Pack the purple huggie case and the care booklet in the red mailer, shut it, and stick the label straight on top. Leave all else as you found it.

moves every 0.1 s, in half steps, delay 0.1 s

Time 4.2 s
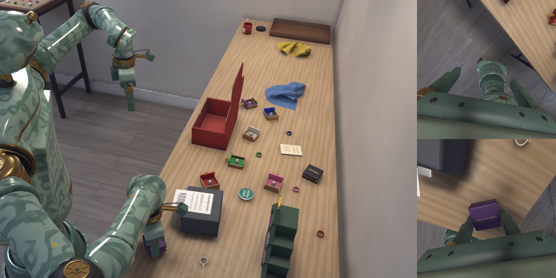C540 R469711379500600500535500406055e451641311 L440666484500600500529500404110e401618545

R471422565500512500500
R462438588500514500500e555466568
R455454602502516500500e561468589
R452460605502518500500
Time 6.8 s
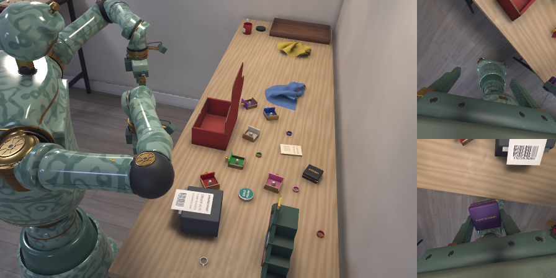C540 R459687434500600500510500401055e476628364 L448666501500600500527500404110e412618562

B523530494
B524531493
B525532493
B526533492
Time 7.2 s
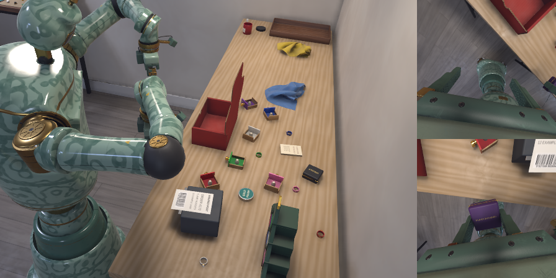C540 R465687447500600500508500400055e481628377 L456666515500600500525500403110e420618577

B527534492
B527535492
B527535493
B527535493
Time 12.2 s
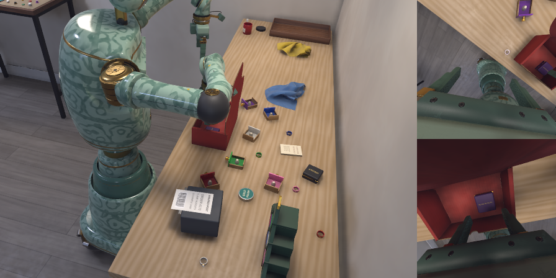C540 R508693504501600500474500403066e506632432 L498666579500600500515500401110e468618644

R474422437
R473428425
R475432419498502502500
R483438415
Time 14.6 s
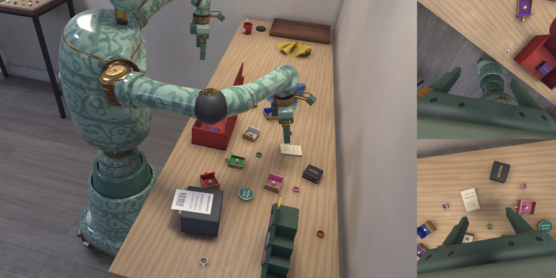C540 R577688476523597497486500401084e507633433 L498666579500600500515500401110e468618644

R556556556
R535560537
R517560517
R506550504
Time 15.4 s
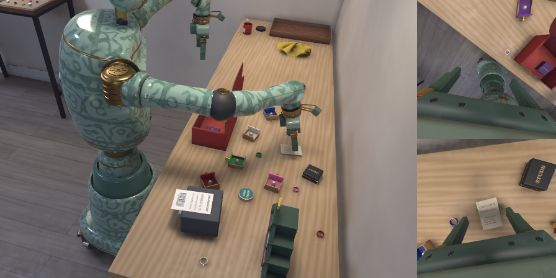C540 R589708488525597497487501401084e514645452 L498666579500600500515500401110e468618644

hold
hold
R498500500
R496504498498498500500
R496508496498498500497
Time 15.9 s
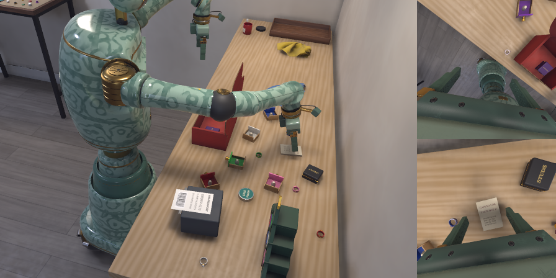C540 R589709488525597497487500401084e514645452 L498666579500600500515500401110e468618644

R498510498
R498510498
R496508498502498500500
R496508498502498500497
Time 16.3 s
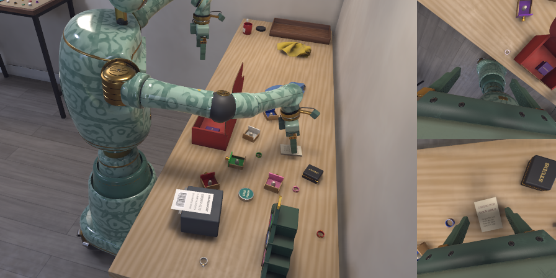C540 R588711488525597497488500401081e514646452 L498666579500600500515500401110e468618644

R496508498500498500500
R498510498
R498510498
R498510498
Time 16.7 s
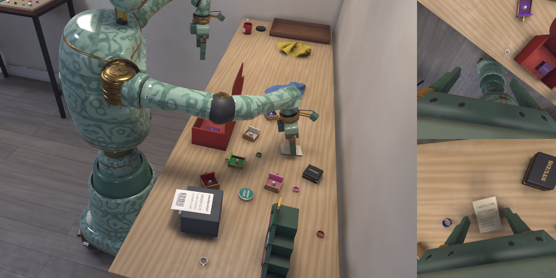C540 R588714487525597497489500401078e514647451 L498666579500600500515500401110e468618644

R498508498
R498508498
R498508500
R498510500
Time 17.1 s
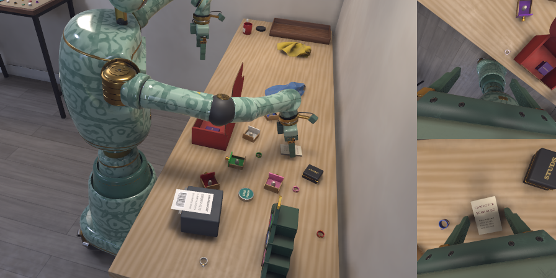C540 R588716487525597497489500401078e514649451 L498666579500600500515500401110e468618644

R498510500
R498508500
R500508500
R500512500
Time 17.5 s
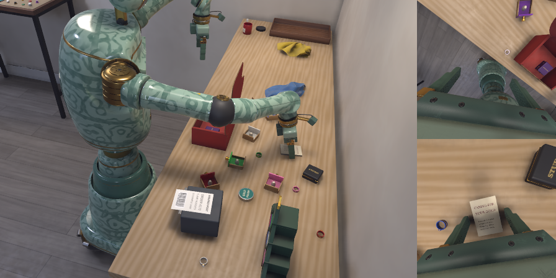C540 R587717487526597498489500401077e514650451 L498666579500600500515500401110e468618644

R500498500
hold
hold
hold
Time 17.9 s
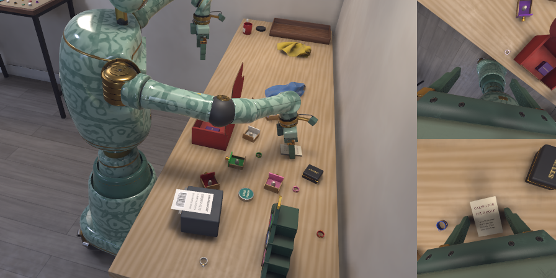C540 R588717487525597498489500401077e514650451 L498666579500600500515500401110e468618644

hold
hold
R498498500500498500472
hold
hold
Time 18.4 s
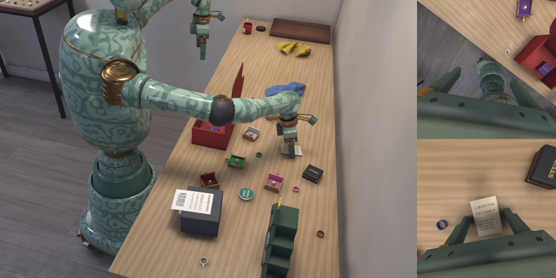C540 R587717487525597498490500401070e514650451 L498666579500600500515500401110e468618644

R500498500
hold
R500498500500500498494
hold
hold
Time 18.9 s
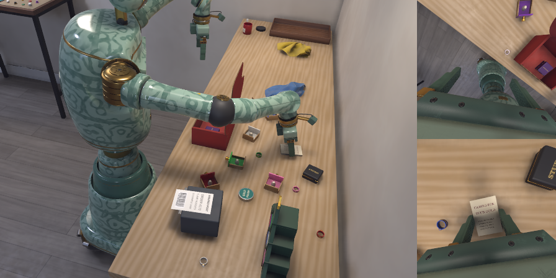C540 R588717487526596498490500400054e514650451 L498666579500600500515500401110e468618644

R498478500
R498454500
R498436498
R494430494500502502500
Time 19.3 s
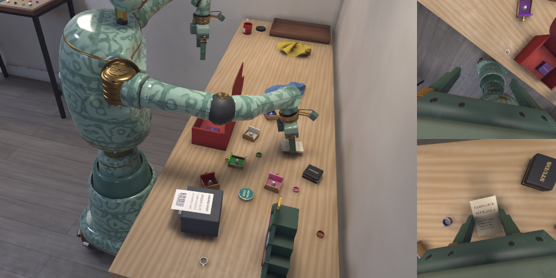C540 R587711487526596498490500400054e514647449 L498666579500600500515500401110e468618644

R482426489
R467424479500502500500
R453422466500504500500
R441422458500504502500
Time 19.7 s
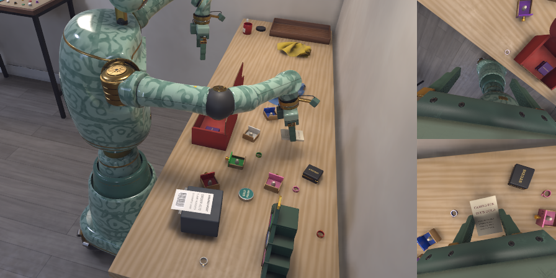C540 R583695484526596497489500401054e512637443 L498666579500600500515500401110e468618644

R434422454500504502500
R432424454500504502500
R434428454500506502500
R439432458
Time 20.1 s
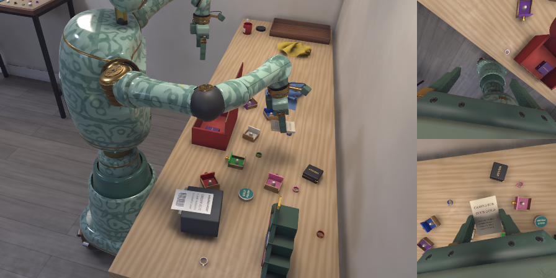C540 R569678474526596497486500401054e503628428 L498666579500600500515500401110e468618644

R449442466500504502500
R461456473
R477476485
hold
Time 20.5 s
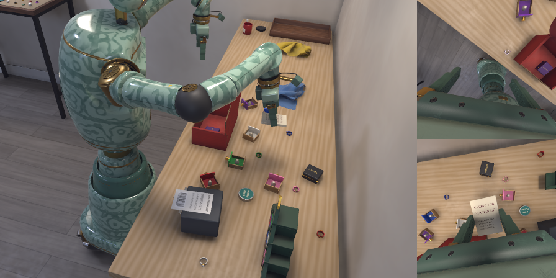C540 R559667467526597496484501401054e495622419 L498666579500600500515500401110e468618644

R500500498
hold
hold
hold
B498502496
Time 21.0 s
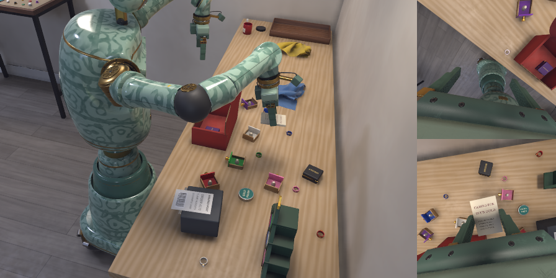C540 R559667467525597496484500401054e494622418 L498666579500600500515500401110e468618644

B493506485
B486512469
B480519454
B475524442
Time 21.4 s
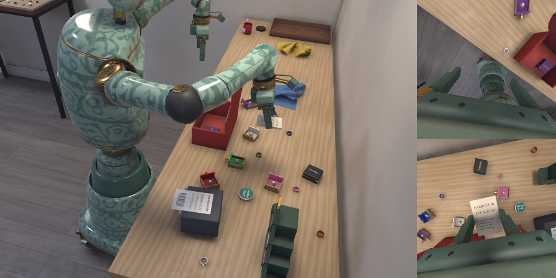C540 R555667464525597495481500402054e486622416 L498666578500600500512500401110e471618644

B471527435
B470529432
B471529433
B473526438
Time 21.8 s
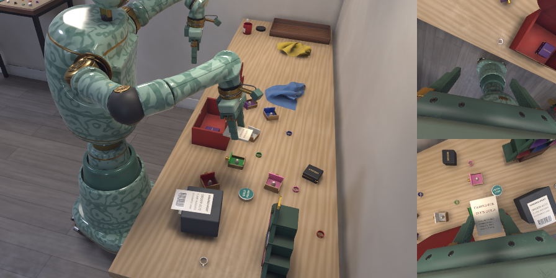C540 R525667446524597490461500408054e451622414 L492666569500600500492500400110e479618640

B477522447
B483516460
B489509476
hold
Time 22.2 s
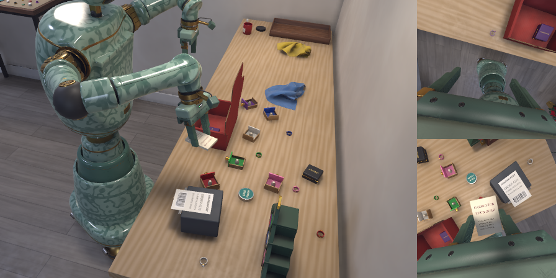C540 R499667437522597487446501416054e421622417 L486666564500600500476500403110e485618636

hold
hold
hold
hold
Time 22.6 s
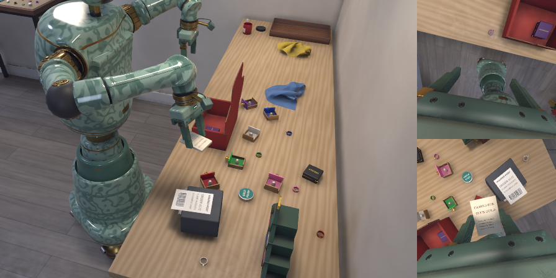C540 R497667436521597486445500416054e418622418 L486666563500600500474500403110e486618635

R502506537500496500500 L529492491498528501488
R509514573500492500500 L564488480497556499473
R514520598500490500500 L588484475497572499500
R515522608500488500500 L598480473496582500485
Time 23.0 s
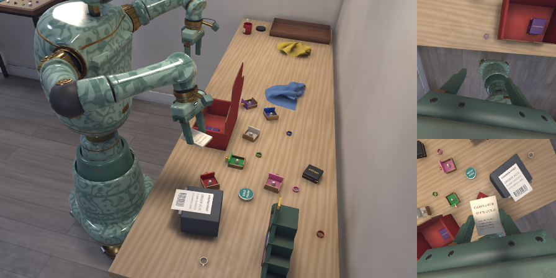C540 R497668444522597486448500415054e421622419 L493665561500600499455499411083e487620633

R514520611502488499500 L602478468495584498500
R512522612502488499500 L606478467494584496485e527540436
R514522611502488499500 L608480466496584495500e523532427
R514522611500490500500 L608480466495584494485e515514422
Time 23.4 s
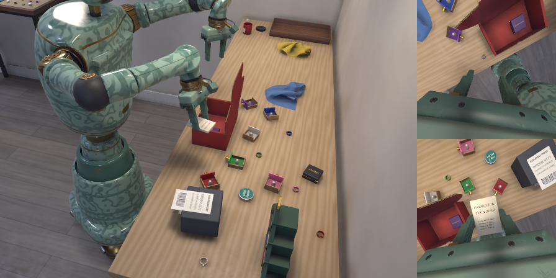C540 R500673465523597488454500411054e433622427 L512661556498600497416497446055e493628621

R514520611500490500500 L602480468494584492500e508502421
R512520612502488499500 L592488474494580492497
R514520611502488499500 L562510481497554493500
R513522609502490499500 L529530491498526496500
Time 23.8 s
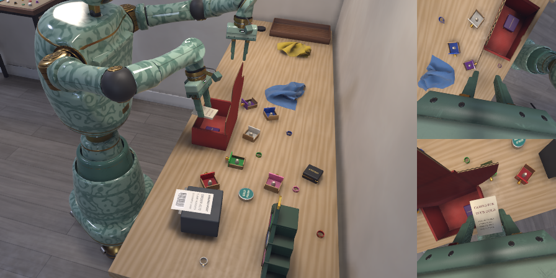C540 R504678492524597490462499407054e447623440 L537657548497600493401498514035e496629603

R512520612502488499500 L510524497498510496500
R515522608499488498500 L503510501
R524532591499490498500 L500502500501502497500
R535542568501492497500e529536564
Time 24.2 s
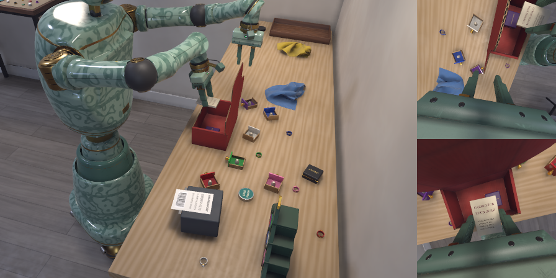C540 R507683516524597492470499405054e458625458 L541662547498600493403500526035e496634600

R536540534502494499500e518540538 L499500498500500500500
R531530505e508526516
R519518493e502512504
R507506497e500504500
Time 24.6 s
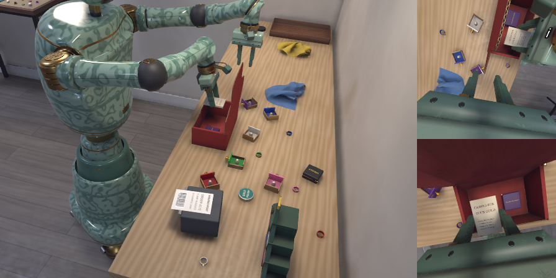C540 R514692525524597493474500403054e462632468 L541662547498600493404500526035e496634599

Re502506499
R500500500
hold
hold
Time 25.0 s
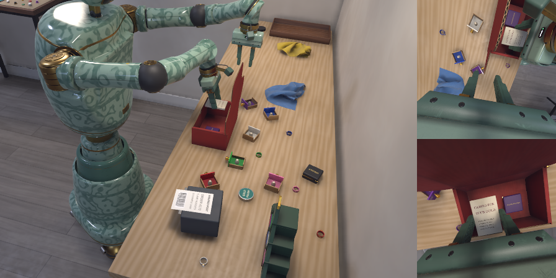C540 R515693525525597493474500403054e462633468 L541662547498600493404500526035e496634600

R497498499
hold
hold
R497500499
hold
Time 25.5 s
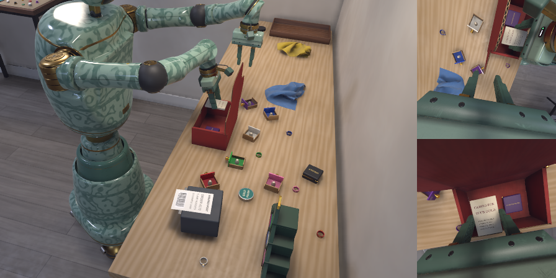C540 R515693525525597493474500403054e462633468 L541662547498600493404500526035e496634600

hold
hold
R501510497500502500500
R501526493
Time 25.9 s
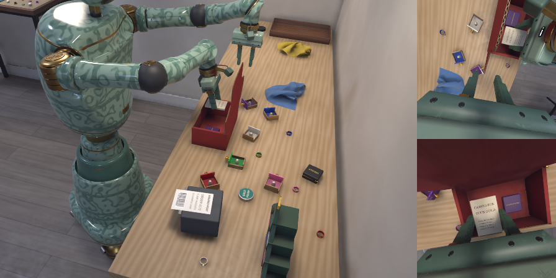C540 R515693524525597493474500403054e462633468 L541662547498600493404500526035e496634600

R500544496
R501556497
R499562498
R498562501
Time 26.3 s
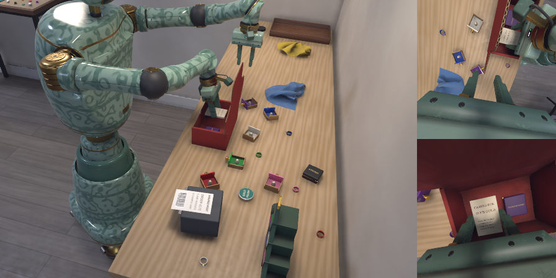C540 R515704523525597493473500404054e463638468 L541662547498600493404500526035e496634600

R498552501
R498538501
R498526501
R498516501
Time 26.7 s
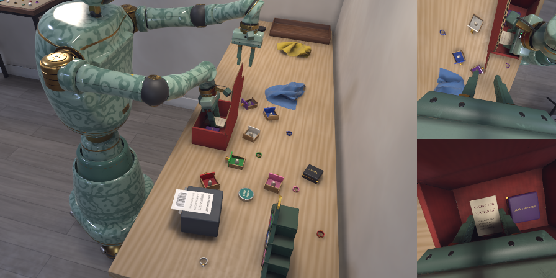C540 R515714523525597493473500404054e463645469 L541662547498600493404500526035e496634600

R498508501
R499502498500500500511
hold
hold
